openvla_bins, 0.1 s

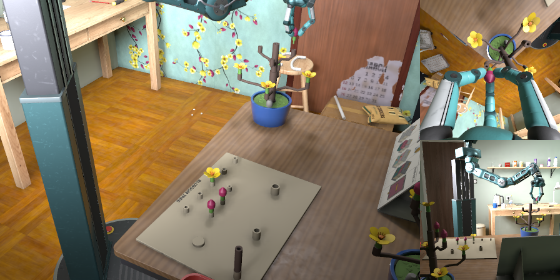R 285 -364 1434, 0 84 55, -96 -16 24, 16, tips 0 -17 151, 13 8 150, -14 8 150. Base. Camera 824, 0 -83 -55

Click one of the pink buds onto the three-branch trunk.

130 128 132 128 127 127 2 128 128 128 128 128 128 128 128 128 128 128 128
